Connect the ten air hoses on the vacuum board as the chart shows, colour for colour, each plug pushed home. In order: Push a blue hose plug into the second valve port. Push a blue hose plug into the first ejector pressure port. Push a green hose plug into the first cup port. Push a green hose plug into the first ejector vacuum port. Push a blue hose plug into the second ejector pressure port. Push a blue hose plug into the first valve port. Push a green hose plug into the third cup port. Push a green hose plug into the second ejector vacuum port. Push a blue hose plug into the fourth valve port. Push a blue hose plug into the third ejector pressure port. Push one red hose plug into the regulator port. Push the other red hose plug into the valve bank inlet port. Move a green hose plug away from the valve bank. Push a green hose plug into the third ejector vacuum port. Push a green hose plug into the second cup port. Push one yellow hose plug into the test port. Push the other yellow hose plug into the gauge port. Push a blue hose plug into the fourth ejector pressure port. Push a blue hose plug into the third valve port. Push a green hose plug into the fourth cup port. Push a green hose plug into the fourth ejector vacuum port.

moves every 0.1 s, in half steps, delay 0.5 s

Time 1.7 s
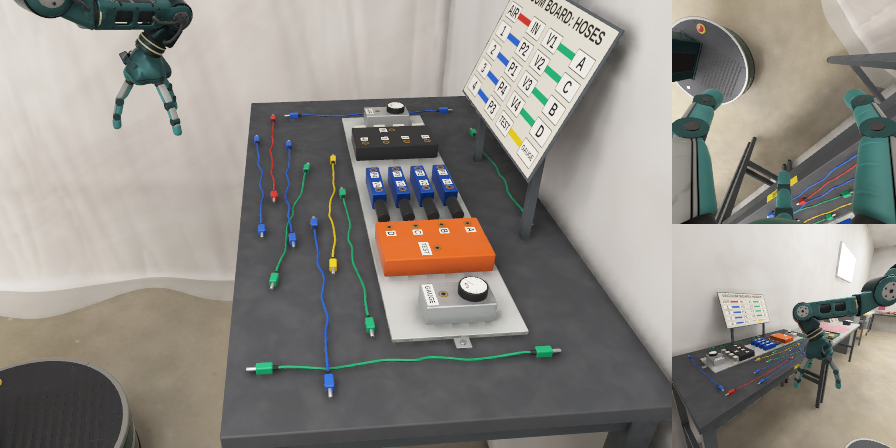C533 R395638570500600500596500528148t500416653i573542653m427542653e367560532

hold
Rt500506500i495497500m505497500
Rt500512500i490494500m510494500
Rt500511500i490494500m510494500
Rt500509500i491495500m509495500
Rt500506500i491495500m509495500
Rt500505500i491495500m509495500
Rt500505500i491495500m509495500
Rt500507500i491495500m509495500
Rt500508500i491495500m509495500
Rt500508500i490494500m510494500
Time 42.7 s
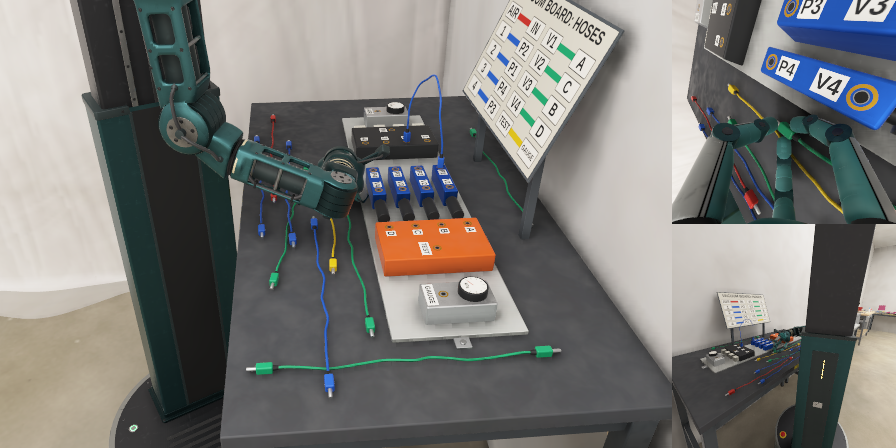C533 R501658524505570571495572430018t500483652i515509652m485509652e439602482

Rt500518489i475485483m525486484
Rt500527481i464479469m535480470
Ri463479467m536479468
hold
R500502500t500517488i464479467m536479468
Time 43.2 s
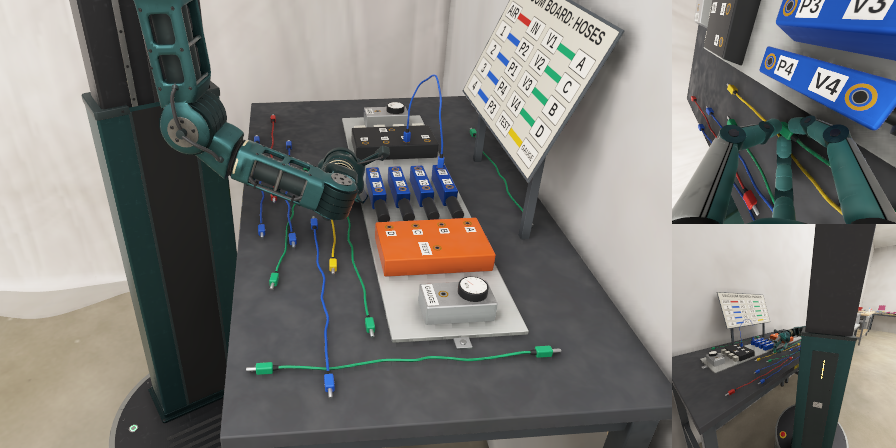C533 R501659524505570572495572431012t500488652i513507652m486508652e439602481

R500488500497500499500t500516488i463479465m537479466
R497468499494498499500
R487446494487492491500
R478430488479488482500
R487430472466480472500t500514489i463479466m536479467
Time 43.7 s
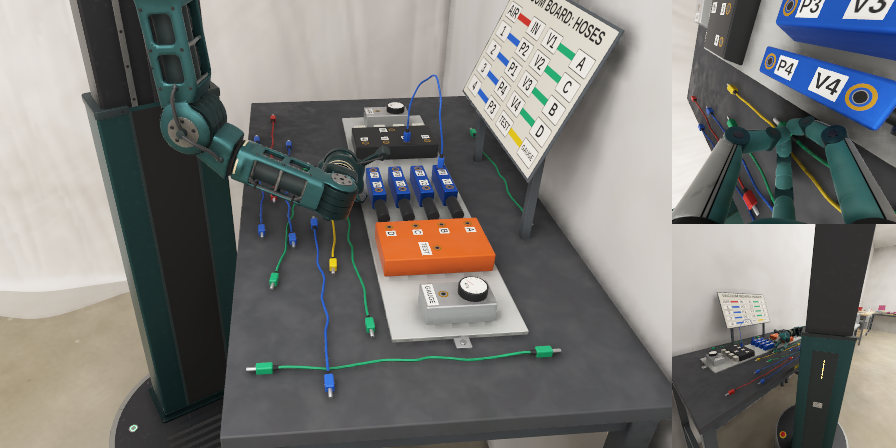C533 R501659524505569572495572431001t500500645i511506651m488507651e440602481

R511436458454472465500
R554452450451470467500
R592466447450472470500
R611478447448476474500
R613486448445480473500
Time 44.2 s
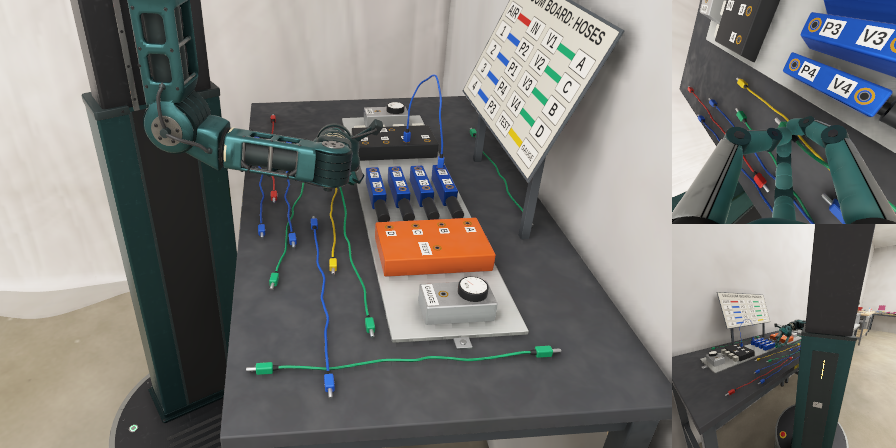C533 R498647522508577563506563422002t500501644i511506651m488507651e432602483

R608496446441480473500
R602502445436476474500
R600502442435474475500
R599498440435470479500
R591500445439470486500
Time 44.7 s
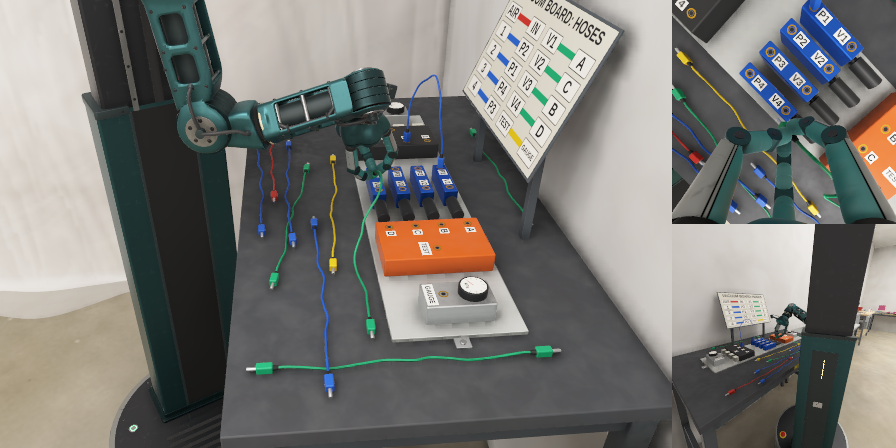C533 R518637507522594526539516409002t500501644i511506651m488507651e446601481

R577506454450474491500
R549516469466482495500
R523522483482490497500
R507520493492496498500
R502514496
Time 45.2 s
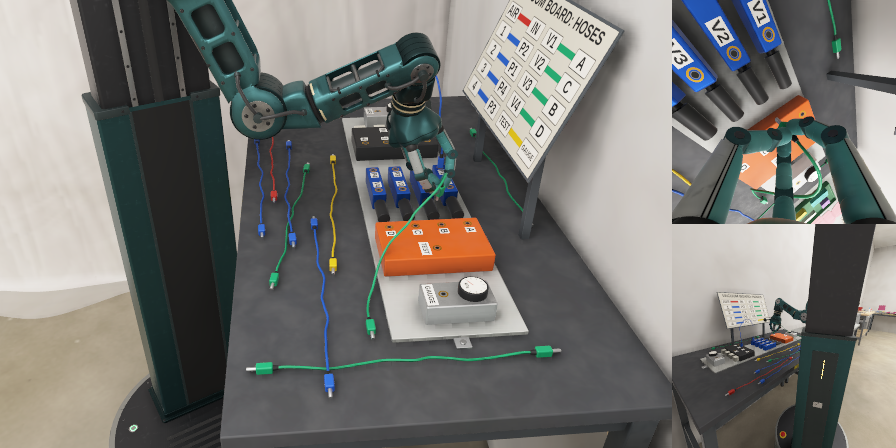C533 R546637491542589480556457429002t500501644i511506652m488507651e467596484

hold
R500506500
R500504500
hold
hold
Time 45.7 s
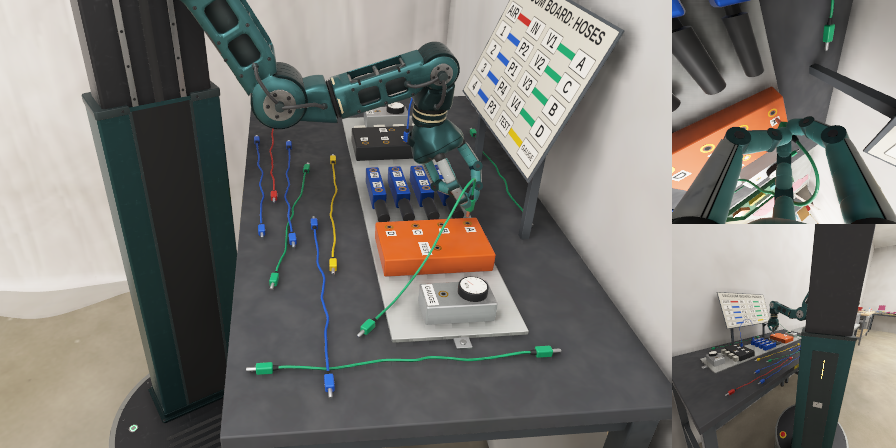C533 R556641485548581466562442448002t500501644i511506652m488507651e474593487

R496504498503494493500
R496510498506490487500
R496514498505492490500
R497514499
R500516500
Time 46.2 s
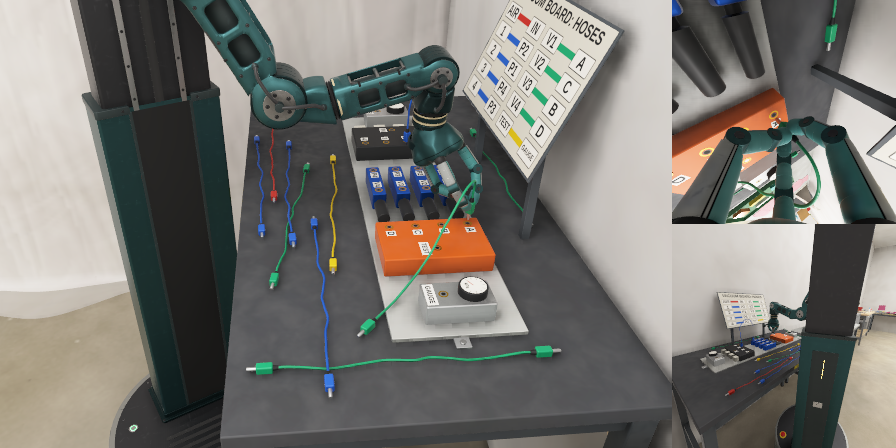C533 R556642484548581466562441448002t500501644i511506652m488507651e474593487

R502516499
R502518499t500513491i463479465m537479466
R503522498
R505522497
R503526498
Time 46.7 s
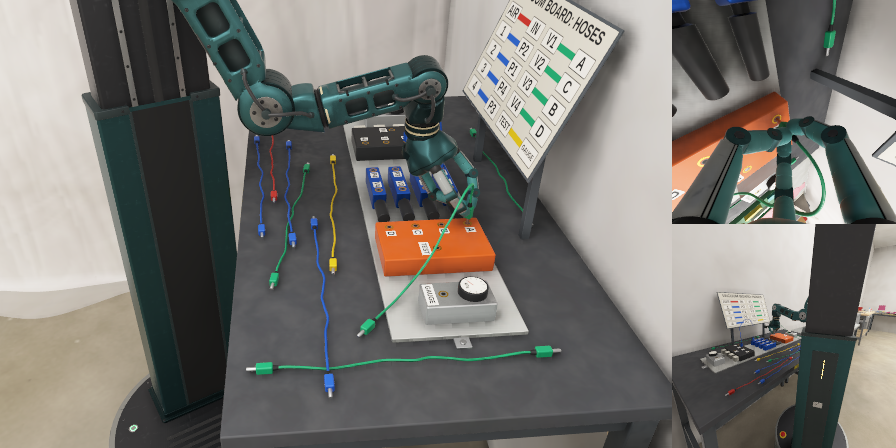C533 R555645484554579471561439449002t500502644i511506651m488507651e469595485

R505528497
R505530497
hold
hold
hold
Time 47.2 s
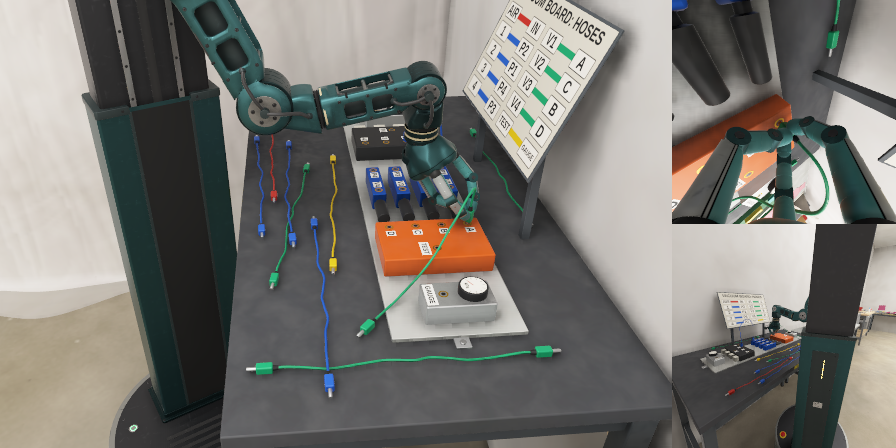C533 R555647484555578471560438449003t500502643i511506651m488507651e469595485

hold
hold
hold
hold
R502508496501500502500t500509493i470483476m529483477
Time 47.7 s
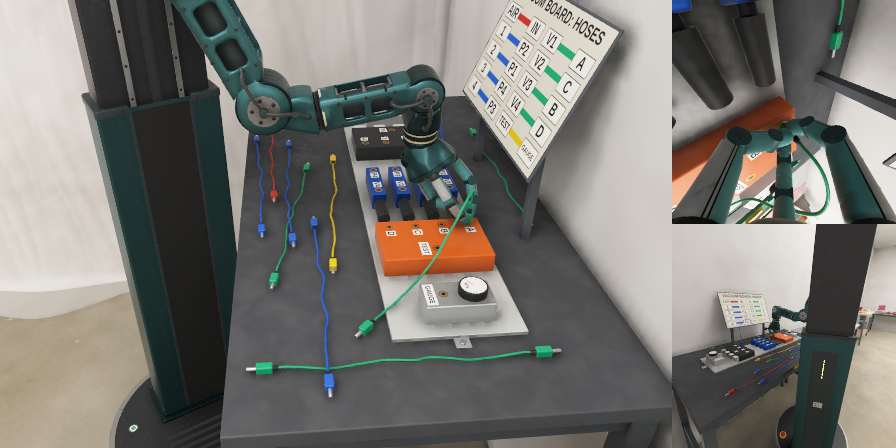C533 R555648484555578471560438449003t500503643i511506651m488507651e469595485

R499498498500500500500t500503498i489493494m511494494
R500496500t500500499i500500501m499500500
R500494500i499500500
R497490499t500499500i500500499
R497486499t500498501i500500499m500500499
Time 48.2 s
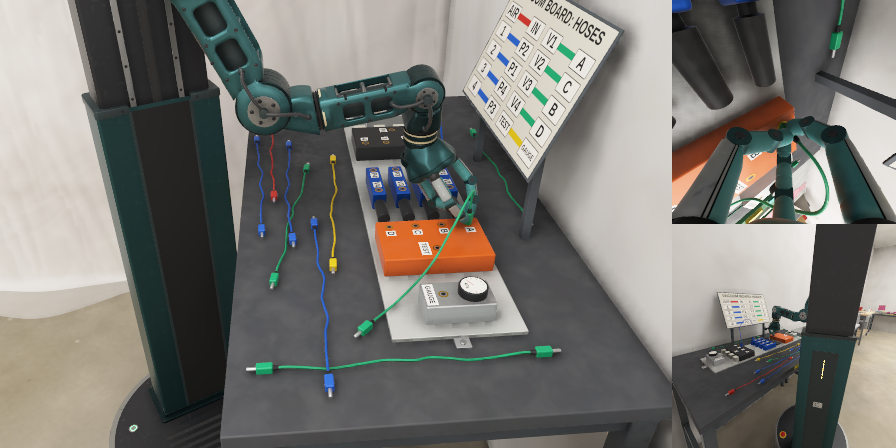C533 R555648484555578471560438449003t500503643i511506651m488507651e469595485

R497482502t500495501i503502499m497502499
R492478505498498501500t500498500i501500499m499501499
R478468502491490501500t500490504i505503500m496502501
R465462496482480502500t500486506
R449474483470466505500t500484507i504502501
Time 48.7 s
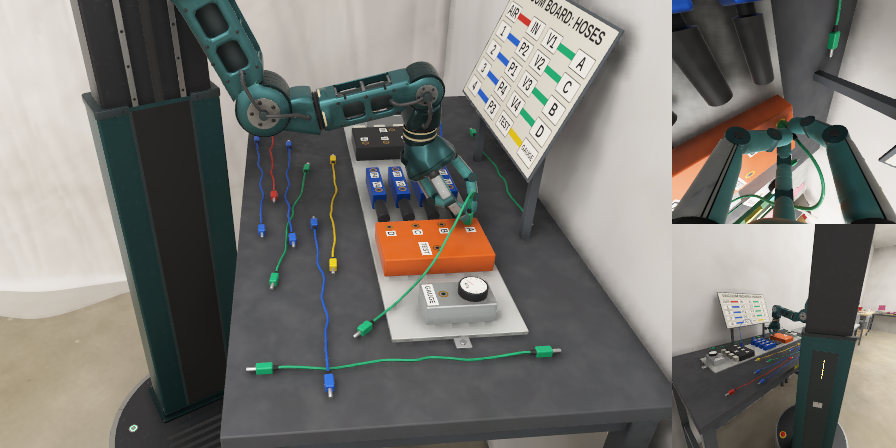C533 R555646484556578471560438449006t500502643i513508653m486508652e468596485

R436492469459452509500t500488505
R429506455453444515500t500493503m499501500
R431512442452440521500t500496502
R433514431453442527500
R435512423453444534500
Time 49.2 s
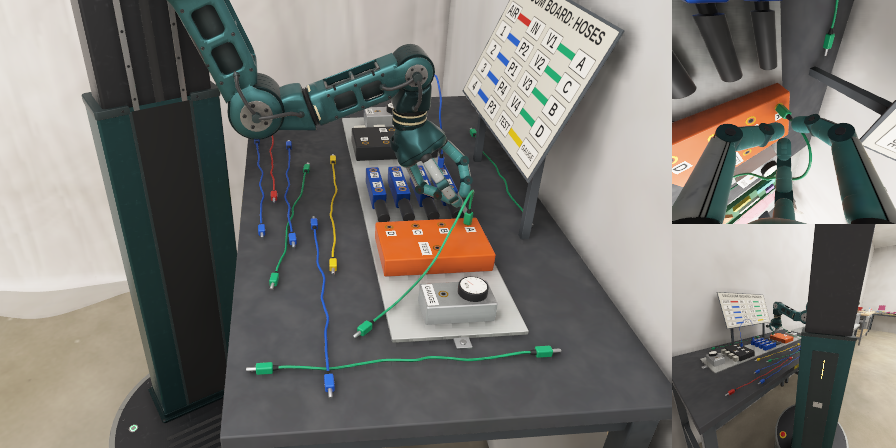C533 R549639484558576470565435462018t500489648i517510652m483510652e465597486

R442510419456450542500t500499500
R449508419456456551500
R457508421458462557500
R468506426458468562500
R479508428462476567500
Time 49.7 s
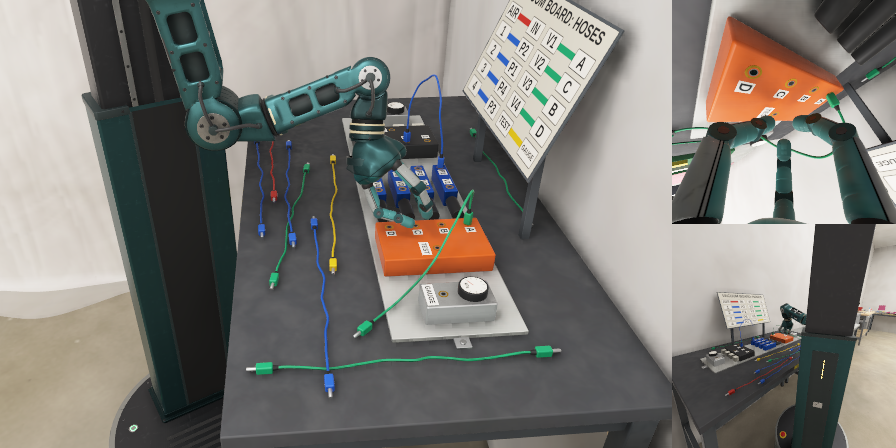C533 R531640470561574471579446527026t500479652i518511652m481511652e448601484

R486510433464482570500
R494510438466486573500
R498512444469488574500
R501512452474488568500
R500512462481486559500
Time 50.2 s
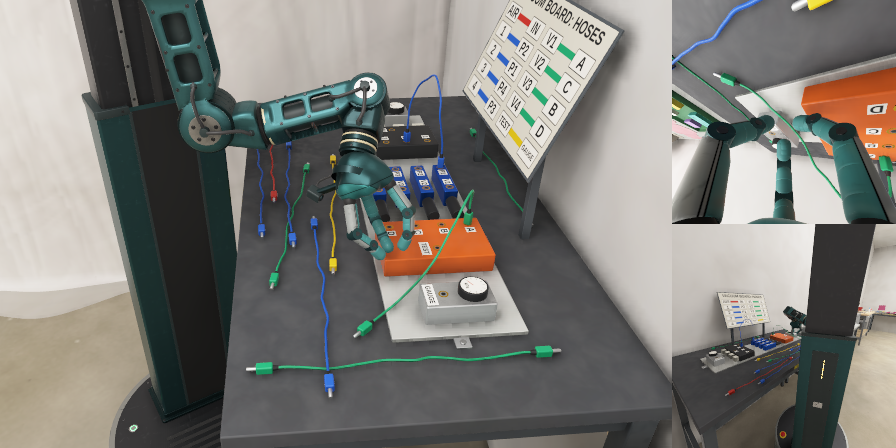C533 R518643449533585459574504568027t500478652i518511652m481511652e446601482

R498510475487488546500
R497508483491490531500
R497506492496494517500
hold
hold
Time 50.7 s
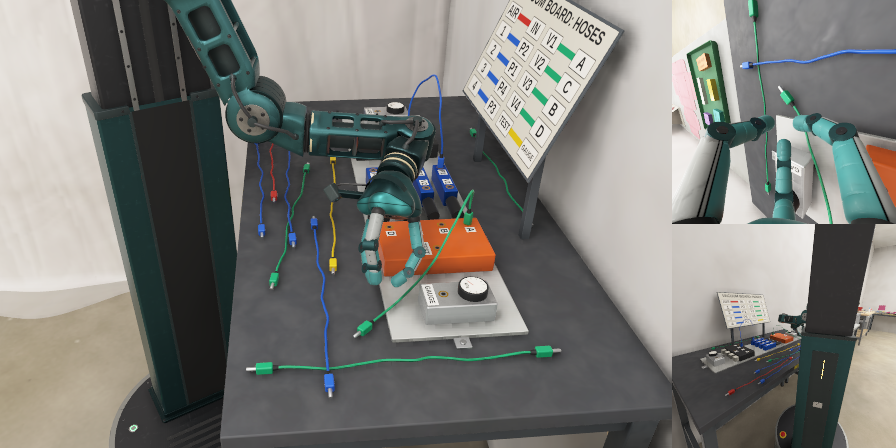C533 R516646433485577438542562567027t500478652i518511652m481511652e465597482

hold
R498504501
R498514501e497516499
R500524500e497528499
R500524500e497528499
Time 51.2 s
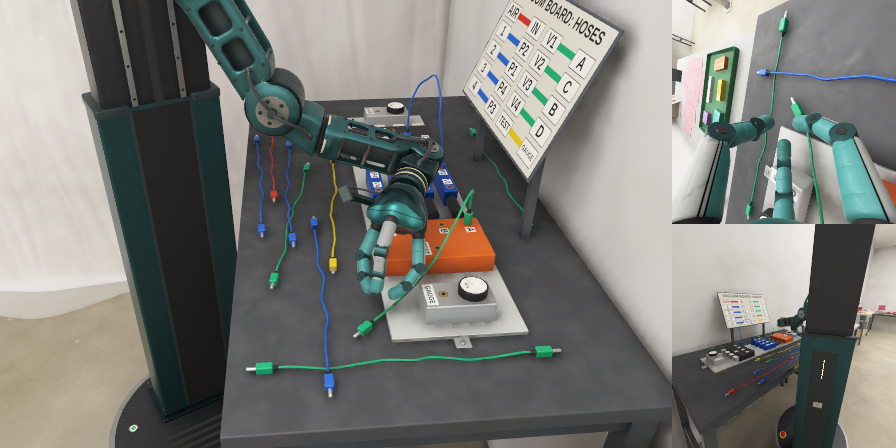C533 R515647430474569433524572565027t500478652i518511652m481511652e473593481

Re500514500
R500504500
hold
hold
hold
R492508491
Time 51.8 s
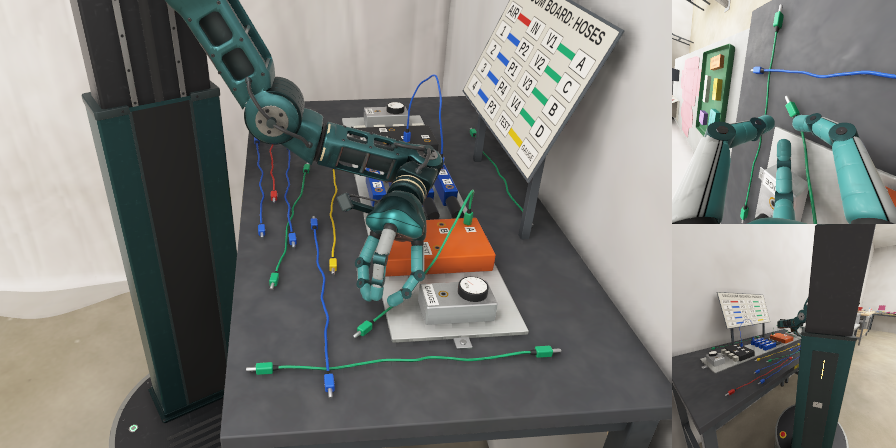C533 R515651430474569433524572565027t500478652i518511652m481511652e473598481

R486516481
R480524475500502500500
R480526475
R483522480500502500500
R486516485t500502500i498499500m502499500
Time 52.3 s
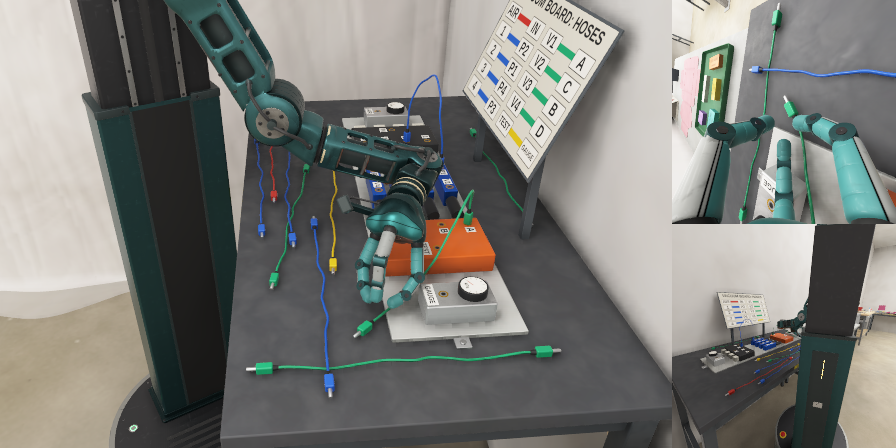C533 R515651430475569433524572565027t500478652i518511652m481511652e473598481

R493510493t500505500i496498500m504498500
R496508498i496497500
R497510499t500505500i495497500m503498501
R497510499t500504500i495497500m503498501
Rt500504500i500500499m499501500
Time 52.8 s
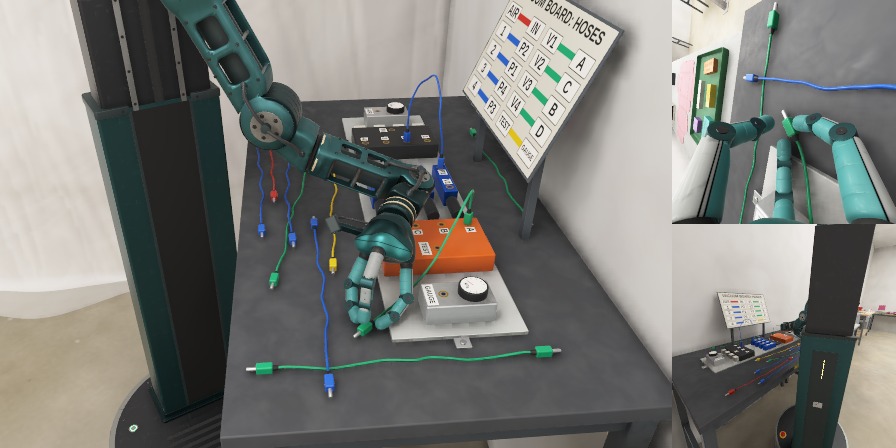C533 R510657424473569433525572565027t500478652i518511652m481511652e472599479

R494512499t500504500i500500499m498501500
Rt500501500i497498499m501499500
Rt500507496i486492493m511494495
Rt500517489i472484482m524486484
Rt500527481i462478467m535480470
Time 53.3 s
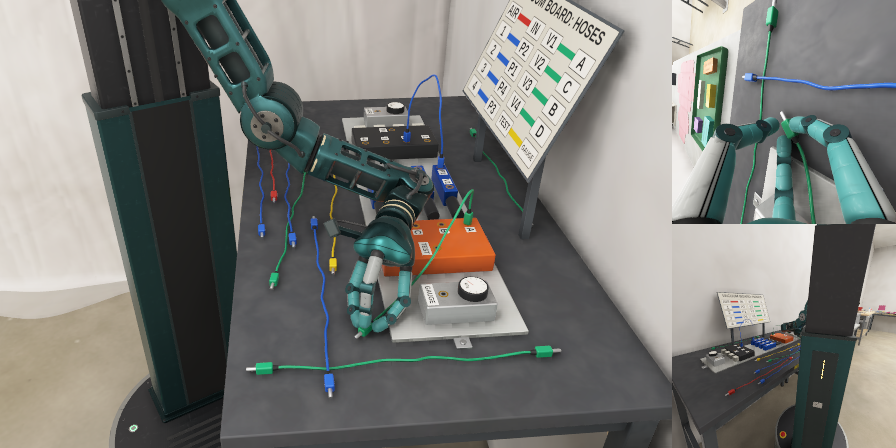C533 R510658423475569433526572564015t500485652i514508653m486508653e472598479

Rt500522483i461477463m536479466
Rt500512491m535480467
Rt500510493i462478464m535480468
Rt500509494
R493508500
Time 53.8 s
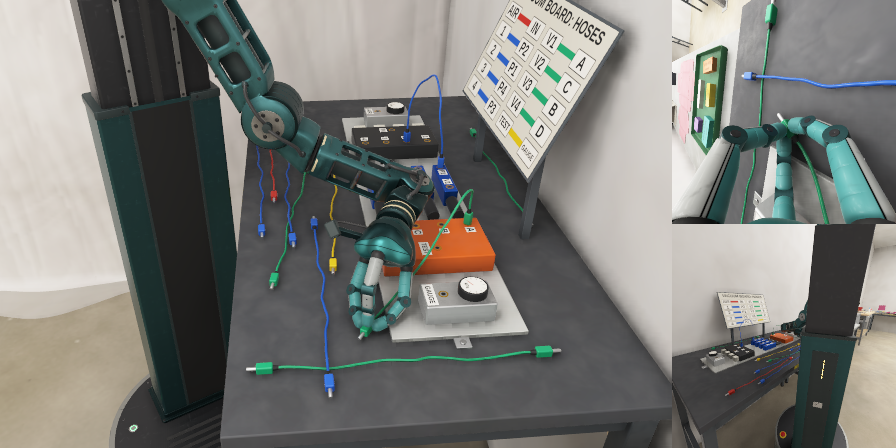C533 R510658423475570433527572564003t500498646i513507652m489506651e472598479

R497492499502500499500t500508494i462479465m535480469
R499476498503498493500i463479466m535481469
R495476496509494480500t500507495i463480467m534481470
R487490501516490466500
R494490520517492452500t500506496i464480468m534481470
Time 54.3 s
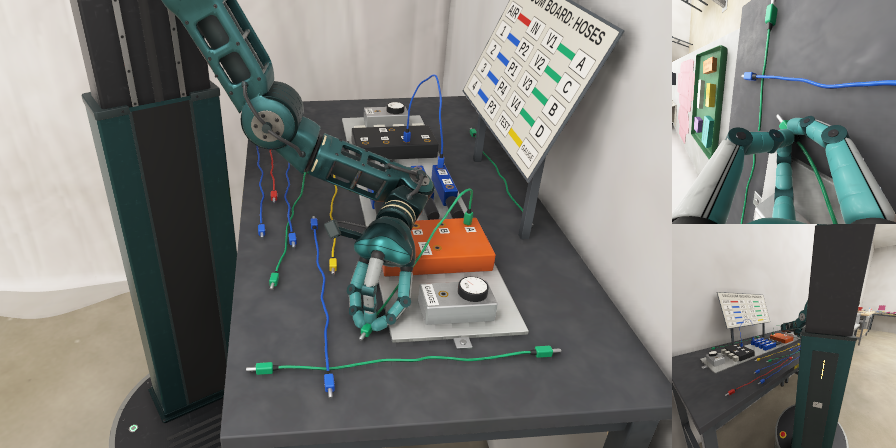C533 R510658423475570433527572564004t500504642i512507652m489506651e472598479

R509478544514494444500i464480468
R515466569510498441500i464481468m534481471
R509460582512502443500t500505496i464481468m534482471
R496464580514504447500i464481469m534482472
R484474569516502450500t500505497i464481469m534482471
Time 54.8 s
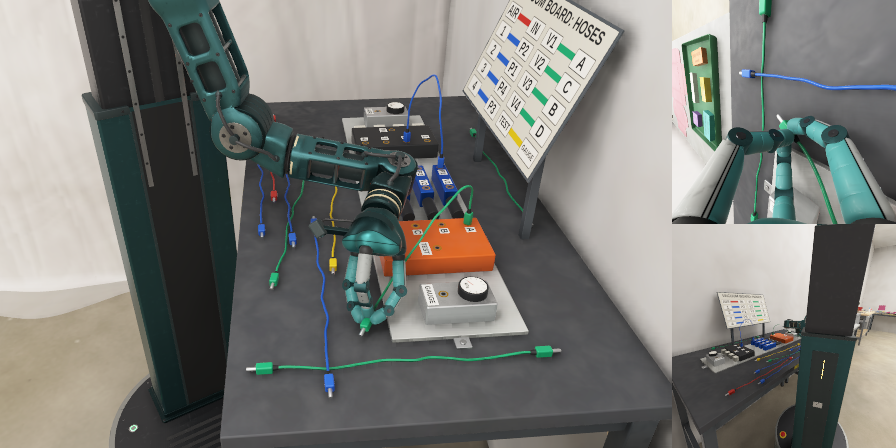C533 R509655424492579439536559572004t500504642i512507652m489506651e459603479

R481482552515498460500i464481469m534482471
R486486537511498472500i463481468m535482470
R494492520508498486500i463481468m535482470
R500498507502500496500i463482468m534482470
R501502502i464482469m534482472
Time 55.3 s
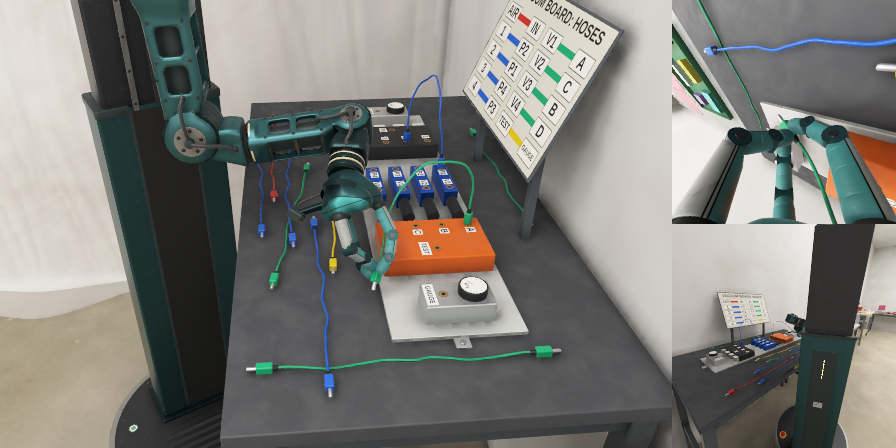C533 R512646443534579448559526577004t500504642i512507652m489506651e439606482

R501502502500500500500i464482469m534483472
Rt500504497i464482469m534482471
R499498498i464483469m534483471
R499490498t500504498i464483470m534483472e500490500
R500474500i463483469m534483471e500474500
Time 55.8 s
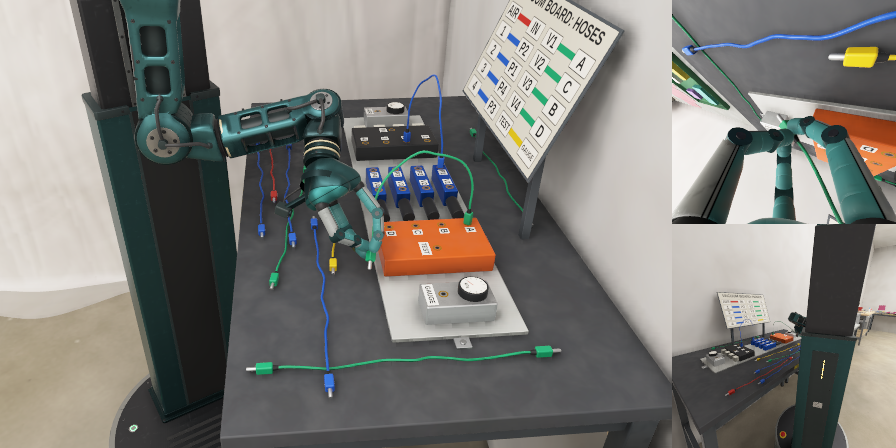C533 R510644450548575454561510579004t500504642i512507652m489506651e427606481

R501462502t500505497i463482468m535482470e500460500
R500462500i463483468m535482470e500458500
R500472500t500504498i463483469m534483472e500468500
R500486500i463483469m534483472
R500496500t500503498i463483469m534483471
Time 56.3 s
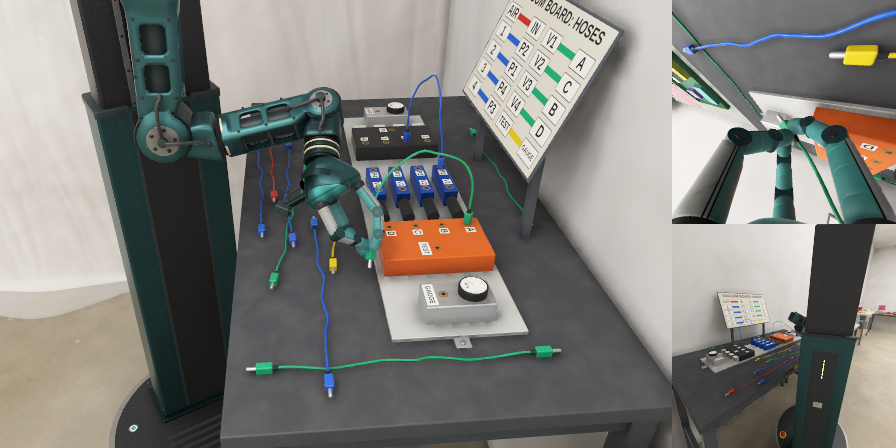C533 R510642450548575454561509579004t500504642i512507652m489506651e427605481

Ri464484469m534483471
Ri464484470m533484472
Rt500503499i464484470m534483472
R501500502502500499500i463483468m535483470
R509500511507502496500i463483468m535483469
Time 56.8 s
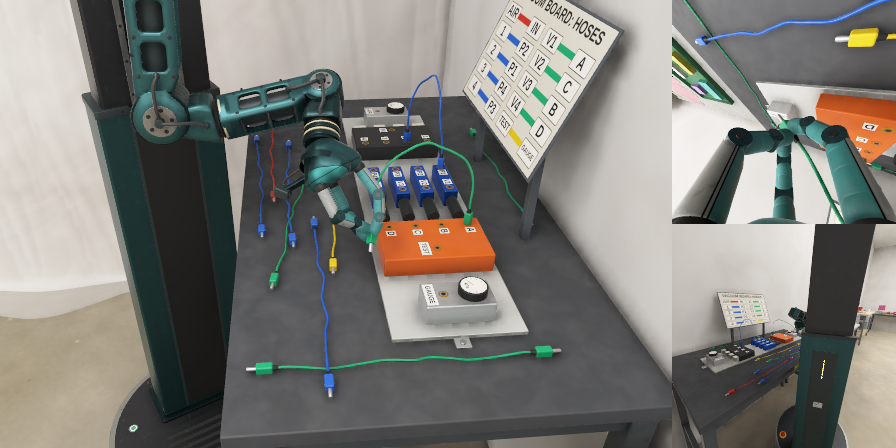C533 R510635450548575454561509579004t500504643i512507652m489506651e427597481

R520498525511504491500i463483468m534483471
R535500544521506484500i463484469m534484471
R544506562530510481500t499502499i464484470m534484472
R556506581540514477500i464484470m534484472
R564506594544516477500i464484470m533484472
R569504603547520477500i464485470m533484472
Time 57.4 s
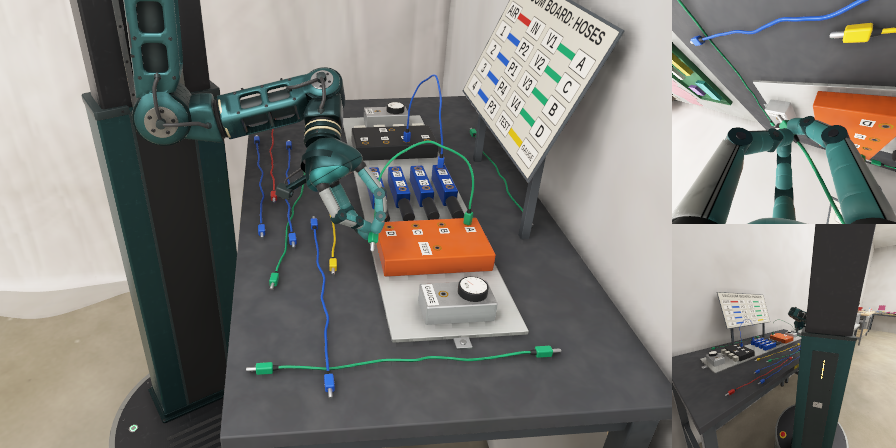C533 R510635451549575455562507578004t500503643i512507652m489506651e428597481

R570502605548522479500i464485470m534484472
R569502606548524482500i463485470m534484472
R567502607547526485500i463484470m534484471
R568498608545528493500t499501500i463485470m534484472
R569496606542528499500t499501500i463485470m534484472
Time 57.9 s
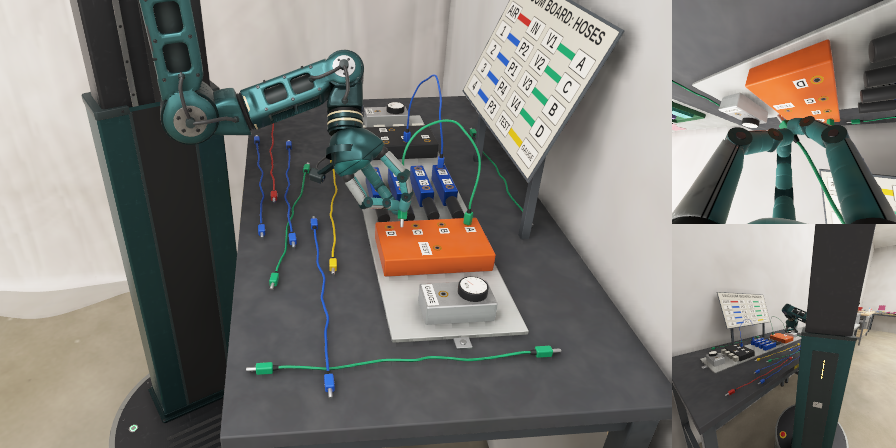C533 R525636472560576473568470566004t500503643i512507652m489506651e438598483

R562502595536524505500t499501500i463485470m534484472
R552512579530520510500t499501500i463485470m534484472
R531520549520512509500t499501500i463485470m534484472
R513526525512506504500t499501500i463485470m534484472
R503522508i463485470m534484472
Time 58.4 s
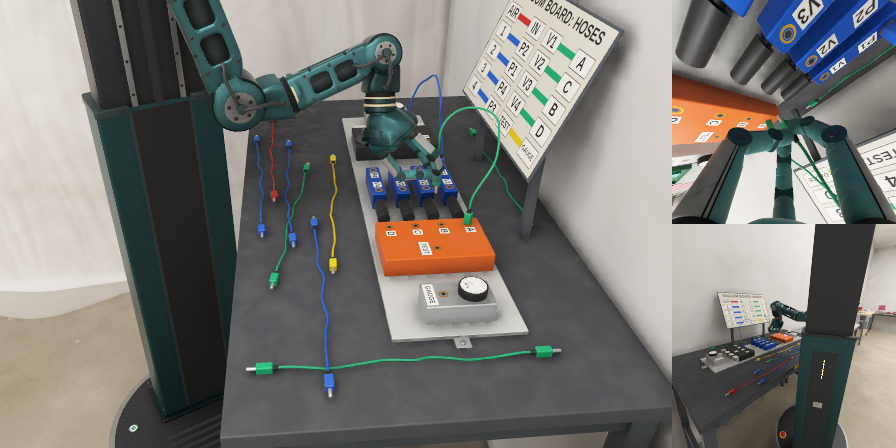C533 R543636501564576488575441529003t500503643i512507652m489506651e456595489

R501512502t499500500i463485470m534484472
R500506500t499500501i463485470m534484472
R500504500t499500501i463485470m534484472
Rt499501500i463485469m535484470
Rt499501500i463485470m534484472
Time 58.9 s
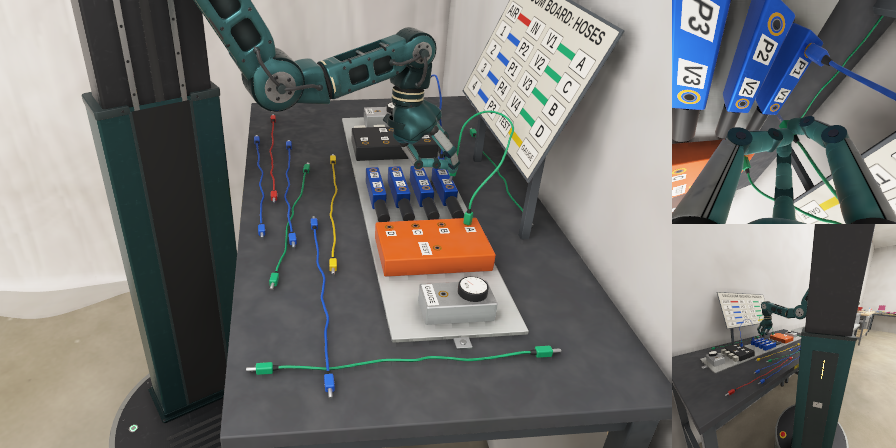C533 R552641516559581495581442507003t500503643i512507652m489506651e471589496

Rt499501500i463485470m534484472
Rt499501500i464486471m534484472
Rt499500500i464486471m534485472
Rt499500500i464486471m533485472
Rt499500501i464486471m533485473
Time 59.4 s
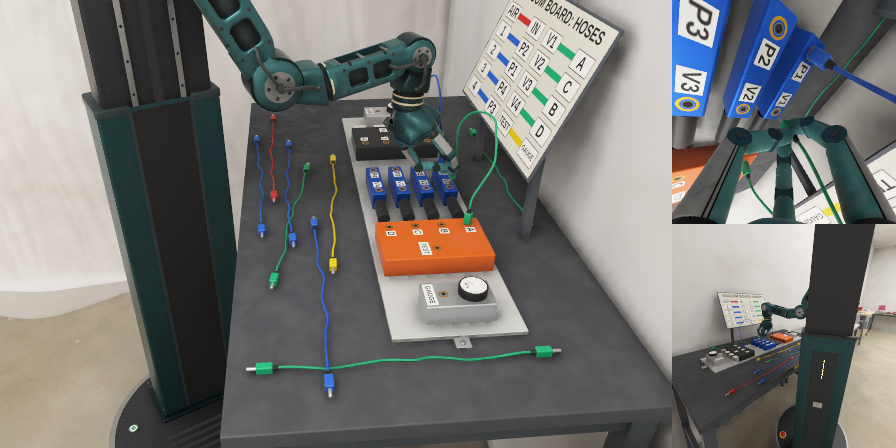C533 R552643516559581495581441507003t500503643i512507652m489506651e471589496

R500500500502500499500t499501500i463485470m534484472
R497504499505498492500t499501500i462485469m535483470
R494508499506498487500t499501500i462485469m535484471
R494512499504498491500t499501500i463486470m534484471
R498514501t499500500i463486470m534484471
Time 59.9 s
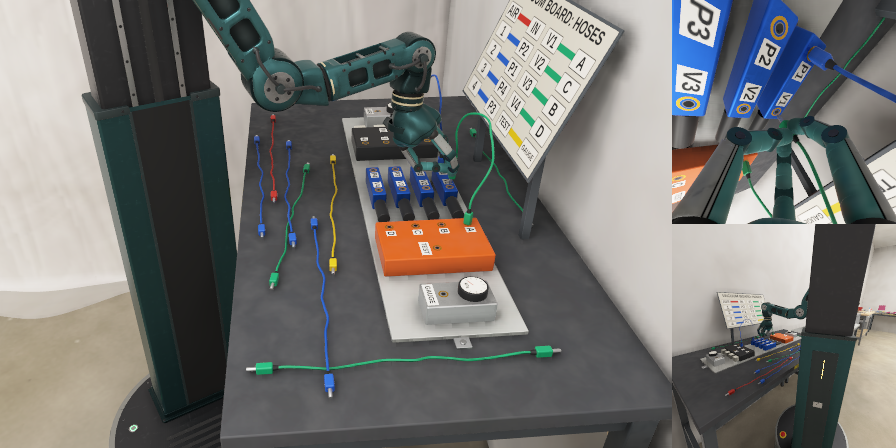C533 R552643516559581495581441507003t500503643i512507652m489506651e471589496

R501516502t499500501i463486471m534484472
R503516501t499500501i463486470m534484472
R503520501t499500500i463486469m534484471
R503522501t499501500i463486469m535484471
R504522500t499501500i463486470m534484471
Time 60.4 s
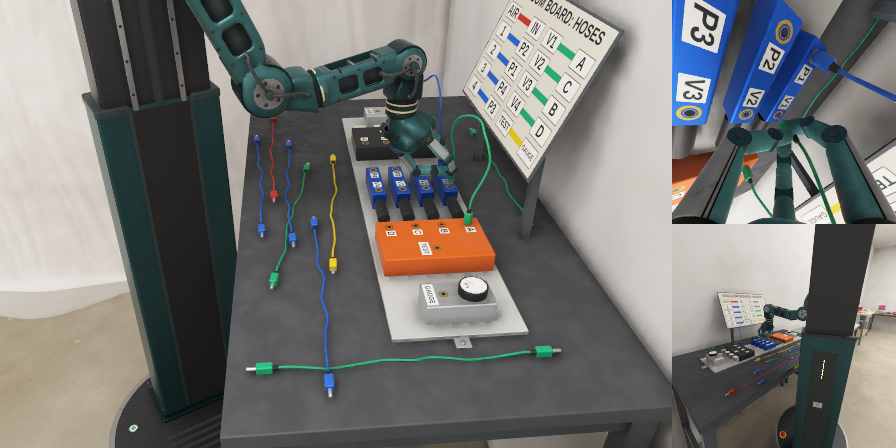C533 R551644516564577498577436506003t500503643i512507652m489506651e467591494

R506528501t499502499i462485468m536483468
R506528501t500510493i465480469m533481472
R506530501t500510493i464479468m534481471
Rt500511492i463478466m535480469
Ri462478465
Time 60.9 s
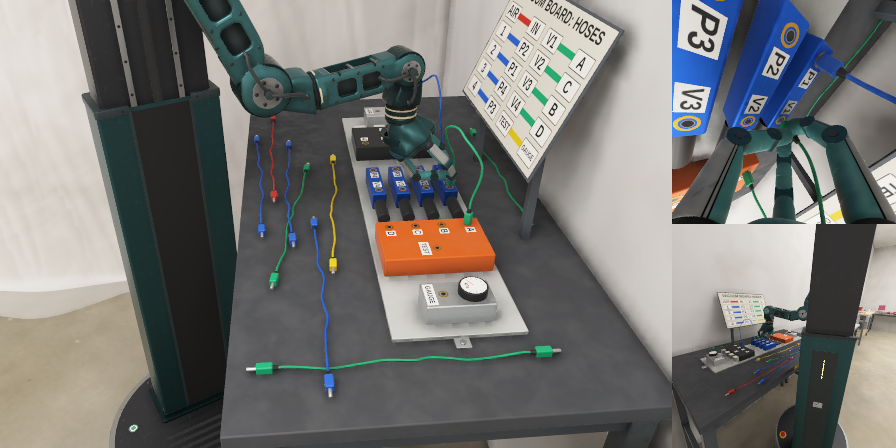C533 R552647516565576498576435506003t500502643i512507652m489506650e467591494

Rm536479468
hold
hold
R503512501499500503500t500507495i471483478m527484480
R500500500500500500500t500502498i490494495m509495495
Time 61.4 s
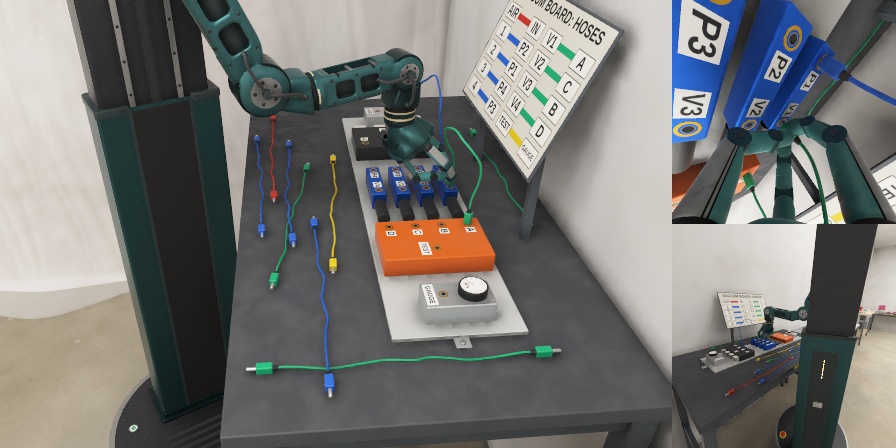C533 R552648516566575499575435506003t500504642i512507652m489506650e467591494

R502498499t500499500i500500501m500500501
Ri501500500m499500500
R501498502t500497500i501501499m499500499
Rt500497500i501501499m499501499
R503500501i501501499m499501499
Rt500498501
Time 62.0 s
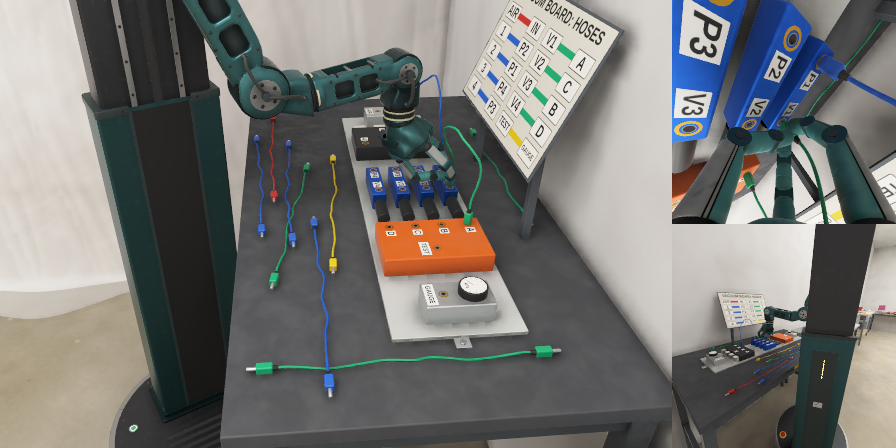C533 R552647516566575499575434506005t500504642i512507652m488507651e466592494

hold
R500500500501500502500m499501500
R500496500501498506500
R503494498505496511500
R505494497507494515500
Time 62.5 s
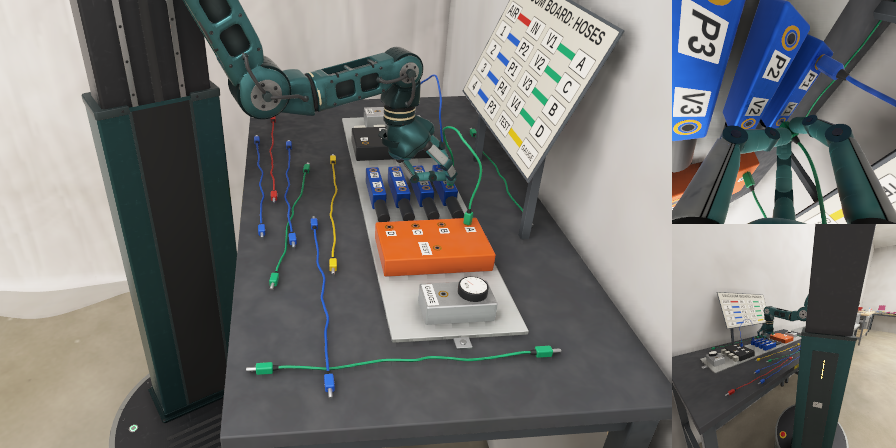C533 R552647516566575499575434506006t500500642i515508652m486508650e466592494

R504494500507494515500m501499500
R502496499504496510500m502499500
hold
Rt500500499
Rt500484509i499499501m497502502
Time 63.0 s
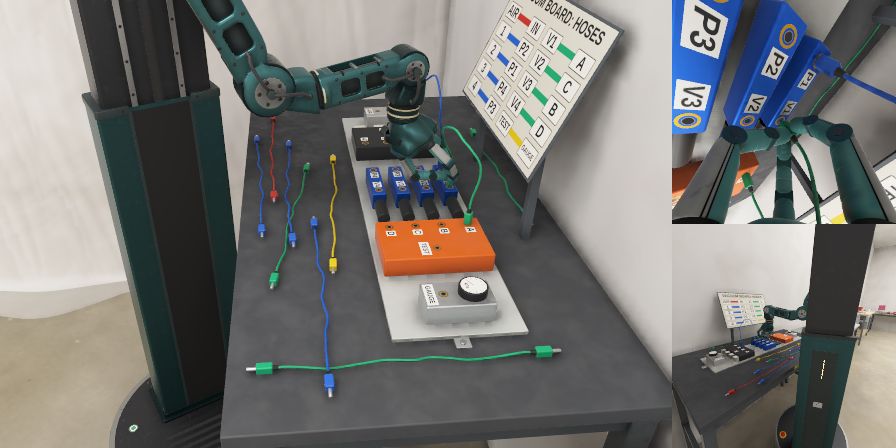C533 R552646516561579502579439506007t500499643i515509652m485509650e468591494

Ri497498501
Rt500486508
Ri495497500
Ri495497500
Rt500501500i499499499
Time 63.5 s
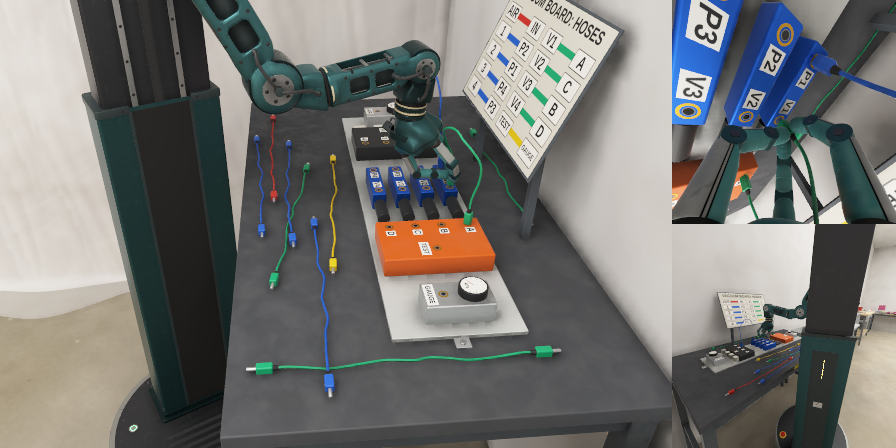C533 R552646516557582505582443506007t500498643i515509652m486508651e471589494

Rt500513494i484491489m516491491
Rt500525486i470483475m531482479
Rt500531479i462478463m538478467
Rt500522484
hold
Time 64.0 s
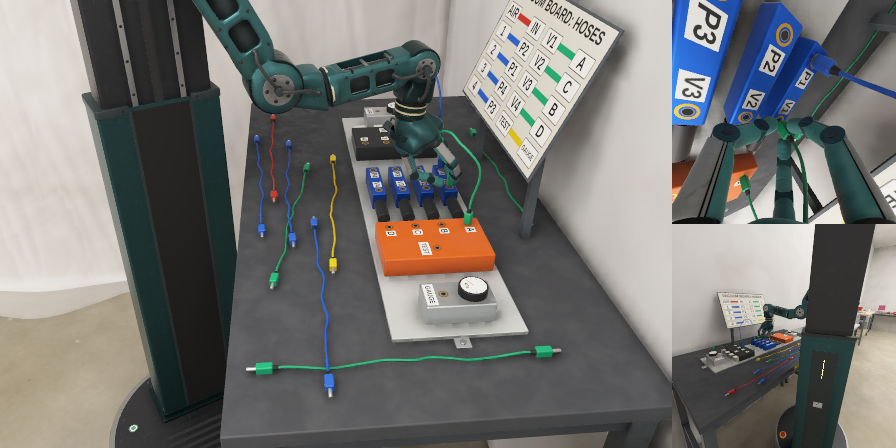C533 R552646516557582505582443506018t500482653i511506654m483510652e471589494

Rt500519486
hold
hold
R499504498
R500510500
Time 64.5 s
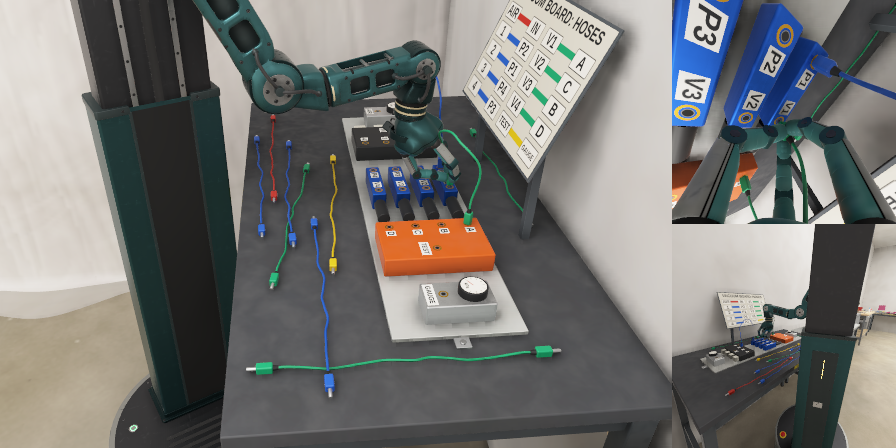C533 R552646516557582505582443506004t500495647i509505651m486508651e471589494

R502514499
R502518499498498501500
R503522498498492501500
R502524496499486503500
R502524496499482503500
R502524496499480503500
R504524495499480503500
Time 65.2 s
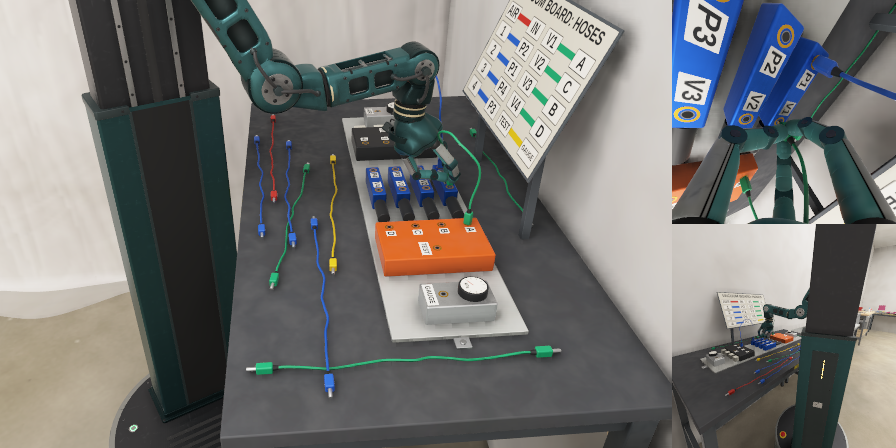C533 R552646516557582505581442506004t500496646i509505651m486508651e471589494

R504520495501482502500
R504520495499488503500
hold
hold
R502508499500500500500t500512492i470483476m529483479
